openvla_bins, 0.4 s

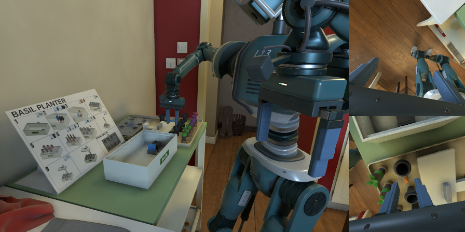R -10 27 1046, -2 95 30, -94 -12 31, 31. L 181 53 347, 0 95 31, -25 -30 92, 110. Base. Camera 447, 0 -95 -30

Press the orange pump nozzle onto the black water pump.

138 157 154 128 128 128 73 128 128 128 128 128 128 255 128 128 128
